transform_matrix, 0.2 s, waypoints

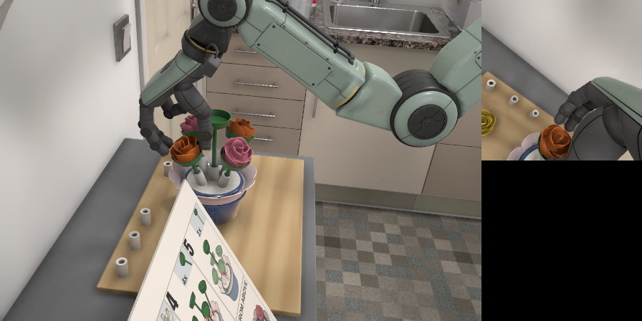R 681 182 187, -20 -16 -97, 97 12 -22, 53, tips 20 19 149, 31 90 150, 8 91 150, -13 49 72. Camera 359 838 603, 27 -81 -52, -94 -34 5
matrix: -0.154 0.968 -0.198 0.681 0.980 0.124 -0.158 0.182 -0.128 -0.218 -0.968 0.187; gripper: 0.053; thumb: 0.020 0.019 0.149; index: 0.031 0.090 0.150; middle: 0.008 0.091 0.150; ring: -0.013 0.049 0.072

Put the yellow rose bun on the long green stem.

matrix: -0.156 0.971 -0.180 0.687 0.980 0.130 -0.151 0.191 -0.123 -0.200 -0.972 0.209; gripper: 0.072; thumb: 0.020 0.008 0.149; index: 0.031 0.102 0.150; middle: 0.008 0.102 0.150; ring: -0.013 0.048 0.078
